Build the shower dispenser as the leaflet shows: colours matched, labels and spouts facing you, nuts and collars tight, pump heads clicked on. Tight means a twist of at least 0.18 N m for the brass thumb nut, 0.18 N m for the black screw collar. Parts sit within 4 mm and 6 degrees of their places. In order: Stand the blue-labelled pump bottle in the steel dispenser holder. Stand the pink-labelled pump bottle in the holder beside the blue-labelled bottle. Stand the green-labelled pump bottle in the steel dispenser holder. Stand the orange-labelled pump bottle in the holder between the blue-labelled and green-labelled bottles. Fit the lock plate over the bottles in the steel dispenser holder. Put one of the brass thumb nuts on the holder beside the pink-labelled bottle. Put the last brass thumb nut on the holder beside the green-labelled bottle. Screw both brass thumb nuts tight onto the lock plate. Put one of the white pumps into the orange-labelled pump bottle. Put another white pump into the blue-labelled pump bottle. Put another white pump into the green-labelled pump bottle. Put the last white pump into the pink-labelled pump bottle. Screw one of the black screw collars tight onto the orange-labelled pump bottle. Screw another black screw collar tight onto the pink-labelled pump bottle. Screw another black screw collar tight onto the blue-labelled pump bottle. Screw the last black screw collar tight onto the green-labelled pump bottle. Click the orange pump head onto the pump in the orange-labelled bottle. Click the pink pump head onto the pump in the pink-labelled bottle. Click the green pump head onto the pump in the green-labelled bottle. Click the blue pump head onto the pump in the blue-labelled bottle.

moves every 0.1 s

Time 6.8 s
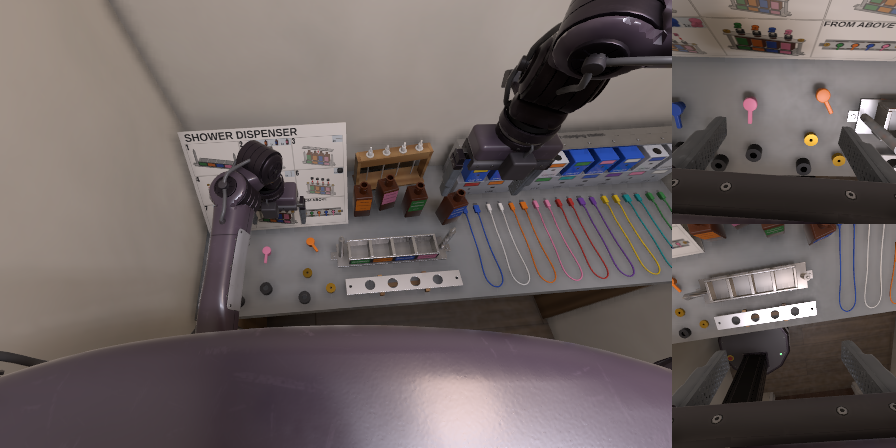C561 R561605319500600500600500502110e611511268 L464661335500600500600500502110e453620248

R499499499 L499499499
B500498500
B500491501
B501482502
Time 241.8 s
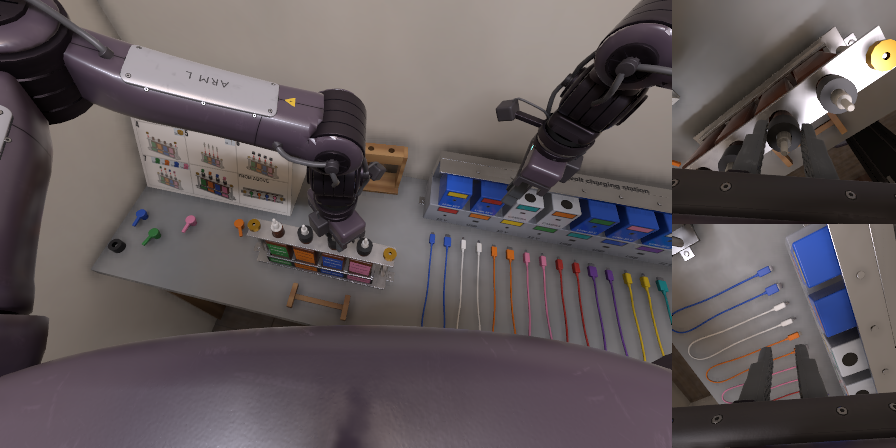C561 R581616323500600500553500585022e622530263 L499635309500600500557500418032e432536304

L499500498500500500492
hold
L499500498500500500492
L499500498500501500500
L499500498500518500500
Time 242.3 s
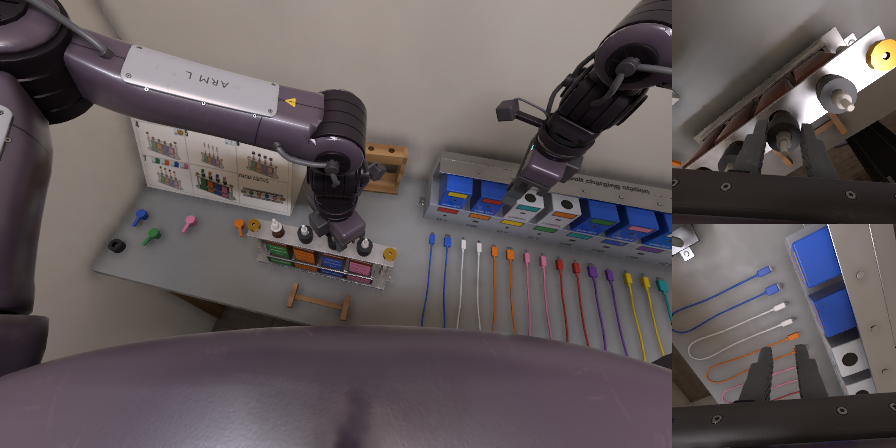C561 R581616323500600500553500585022e622530263 L499635309500600500556500417031e432536304

L499500498500539500500
L499500498500549500500e506488499
L499500498500552499500
L499500498500552499500e507485497
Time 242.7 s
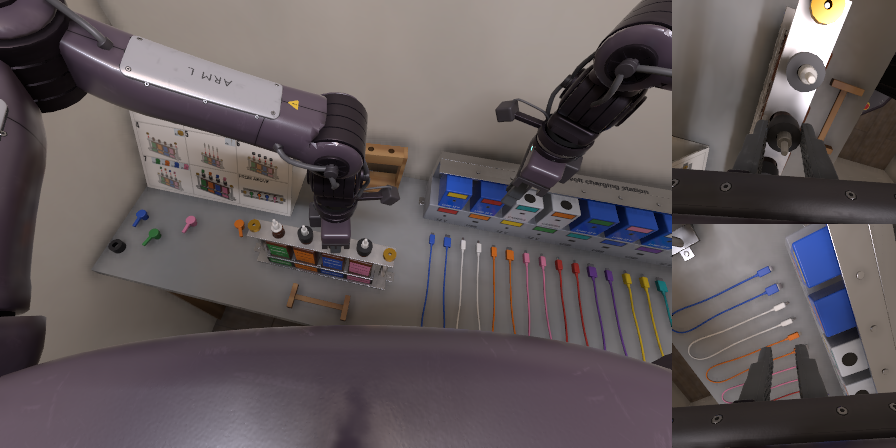C561 R581616323500600500553500585022e622530263 L499635309500600500491500400031e434532304

L499500499500552500500
L500500499500552500500
L500500499500552499500e508486497
L500500499500552499500
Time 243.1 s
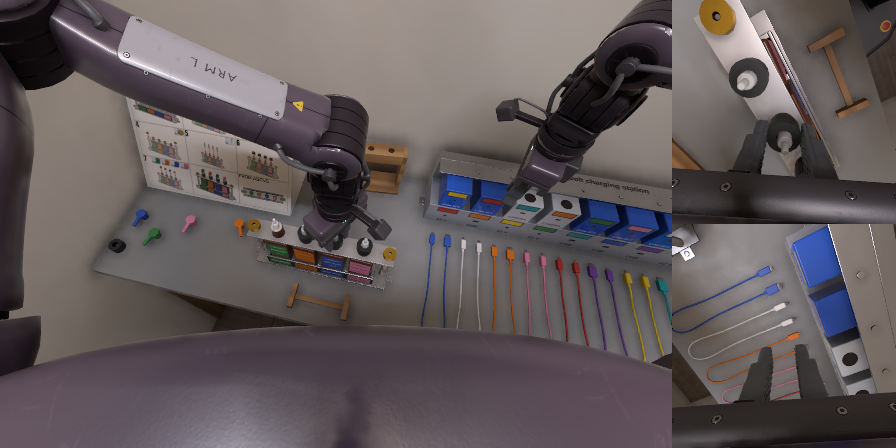C561 R582616323500600500553500585022e622530263 L499635309499600500422499438031e438525302

L500500499500552499500
L500500499500552499500e509486495
L500500499500552499500
L500500499500552498500
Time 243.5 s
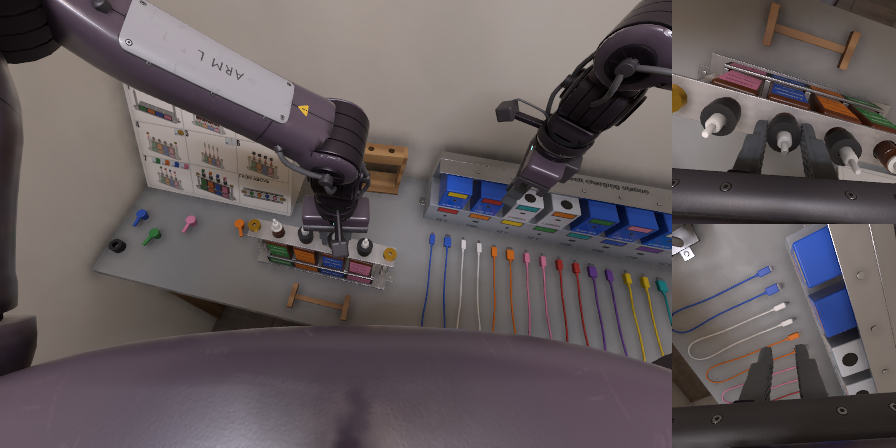C561 R582616323500600500553500585022e622530263 L499635309499600500401499513031e443518300

L500500498500552498500e510487494
L500500498500552499500
L501500498500552499500
L501500498499552499500
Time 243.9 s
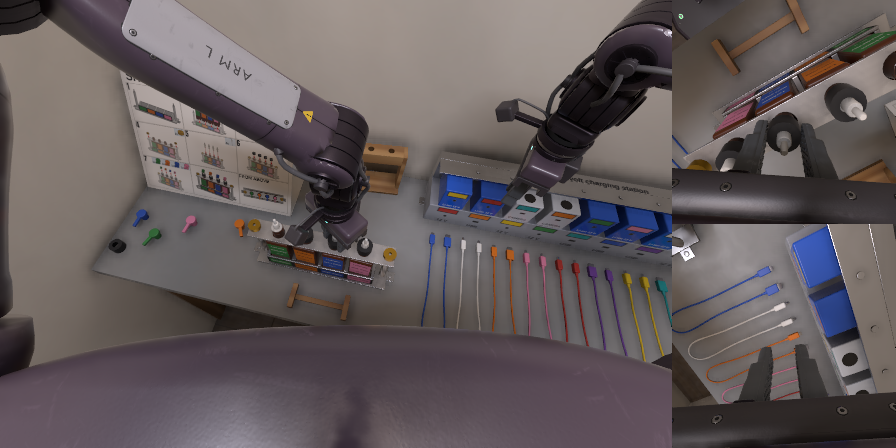C561 R582616323500600500553500585022e622530263 L499636309499600501440499580031e448512297

L500500498499552499500e504496497
L500500498499552499500e498502501
L500500498499552499500e499502501
L500500498499552499500e499502502
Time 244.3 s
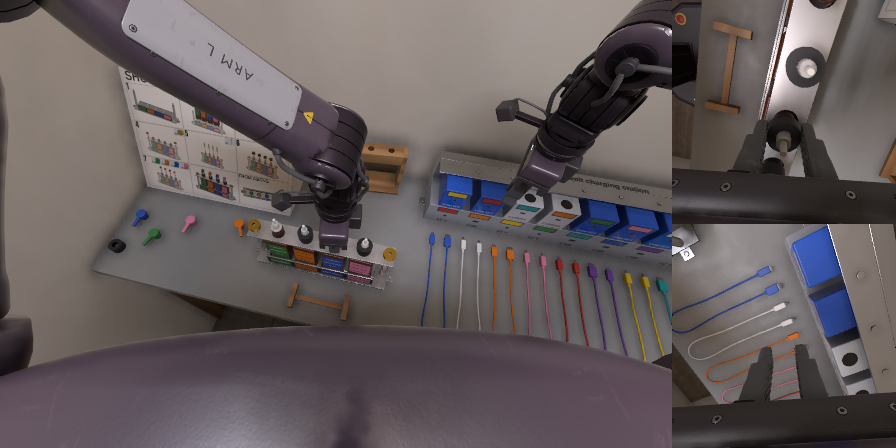C561 R582616323500600500553500585022e622530263 L499636309499600501516499599031e449510296

L500500498499552499500e501502501
L500500498499552500500e501502501
L500500498500552500500e497505503
L500500498499552499500
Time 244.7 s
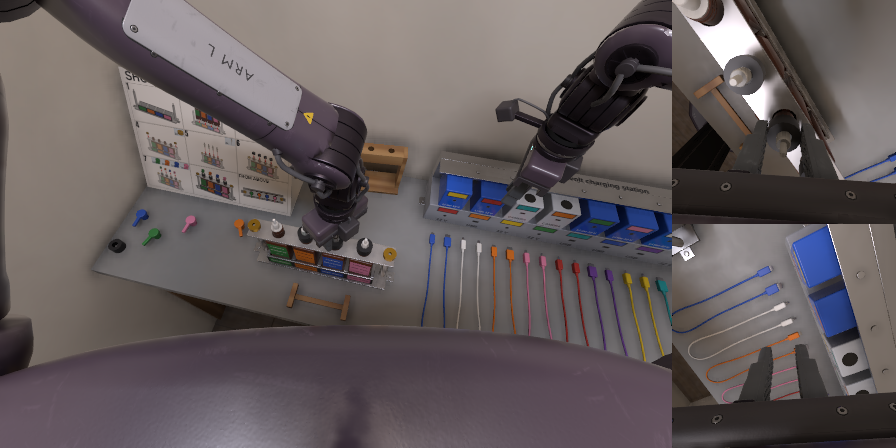C561 R581616323500600500553500585022e622530263 L499636309500600501582500557031e449511296

L500500498499550500500
L500500498500534500500
hold
L499500498500502499500
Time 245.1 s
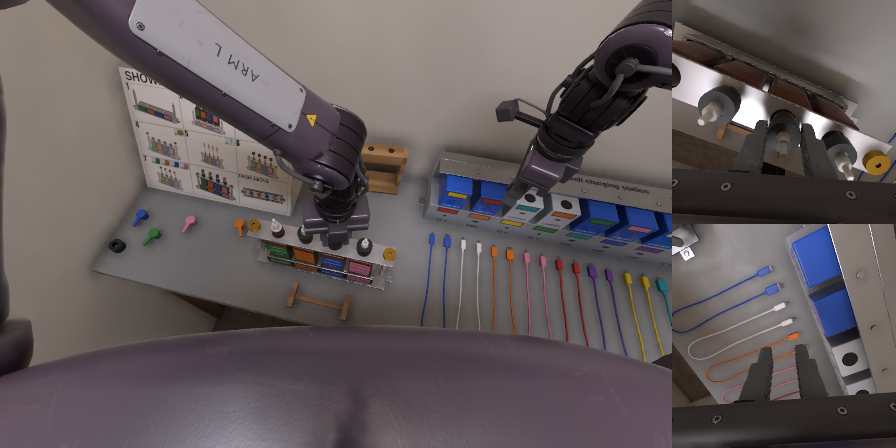C561 R581616323500600500553500585022e622530263 L499636309499600500600501510031e452508294

hold
L500500498500500499510
L500500497500499500507
hold
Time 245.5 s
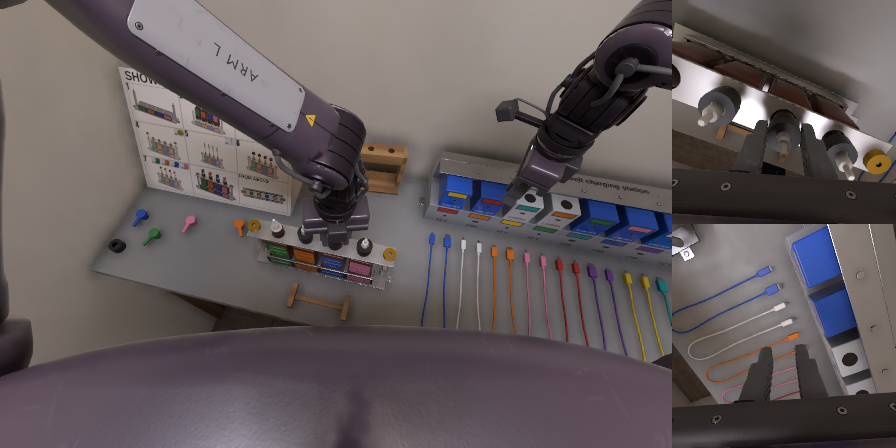C561 R581616323500600500553500585022e622530263 L499636309499600500600501509031e452508294

hold
L499500499500498499500
L498499500500482499500
L498499500500462500500
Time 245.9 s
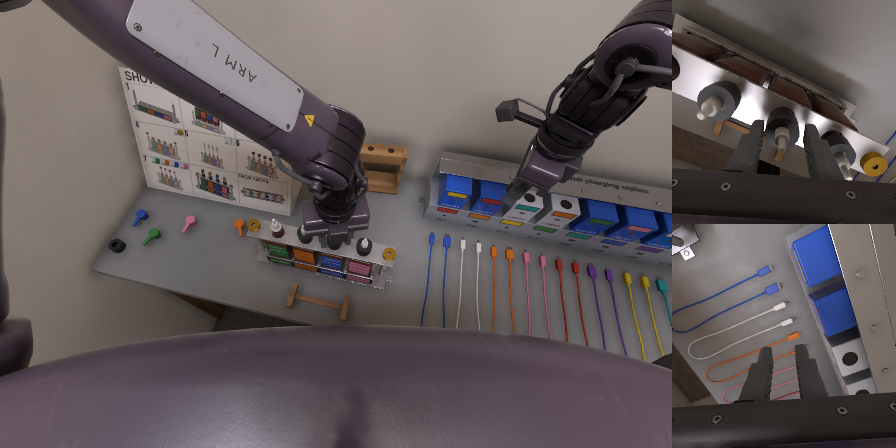C561 R581616323500600500553500585022e621530264 L499636309500600500598500521038e450509295

L499500500501452500500
L500500499501449500500
L499499499500449500500
L499499499500449500500
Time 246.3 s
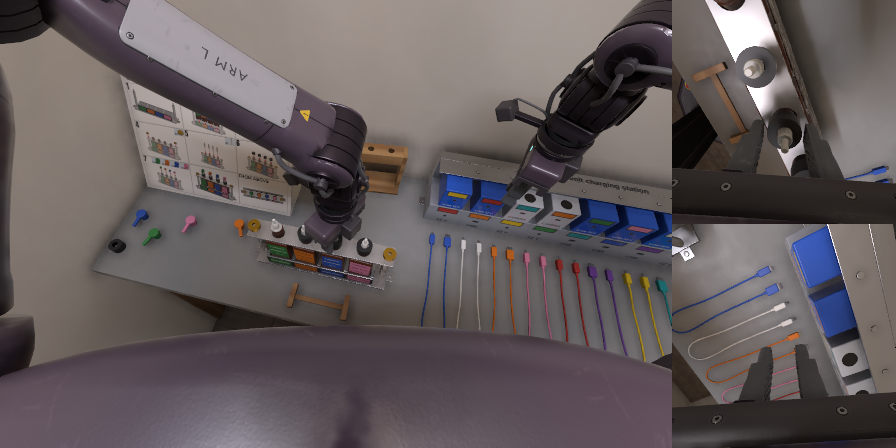C561 R581616323500600500553500585022e622530263 L499636309500600500556500583038e444516299

L499499499500449500500
L499500499500450500500
L499500499500450500500e492513505
L499499499500449500500
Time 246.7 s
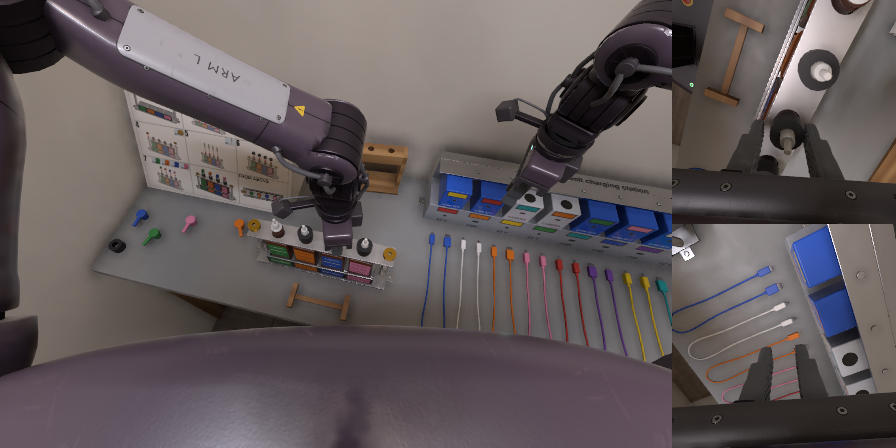C561 R581616323500600500553500585022e622530263 L499636309500600500481500598038e439522301

L499499499501449500500
L499500498501449500500
L499500499500449500500
L499499499500450500500e495513503
